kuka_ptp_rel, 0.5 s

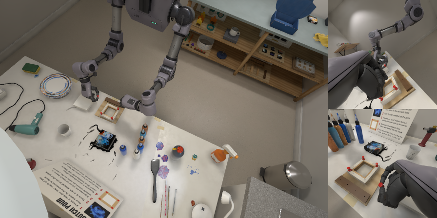R joints 17 -7 90 21 -83 1, 533 -117 821, -25 41 -88, 96 22 -17, 1, tips 14 34 109, 22 55 110, 5 45 62, -12 43 56, -28 40 51. L joints 28 2 85 67 -104 -71, 518 90 902, -3 -42 -91, 6 91 -42, 0, tips 21 -44 80, 20 -45 124, 5 -44 74, -11 -40 66, -27 -38 60. Torso joints 462. Base. Camera 978 414 1914, -47 -7 -88, -41 90 14

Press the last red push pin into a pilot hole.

R: PTP_REL {A1 3.53, A2 -0.31, A3 -12.92, A4 16.47, A5 4.97, A6 -2.76}
R: GRIP(0.0)
L: PTP_REL {A1 6.21, A2 -11.54, A3 -19.05, A4 -11.91, A5 6.72, A6 -10.94}
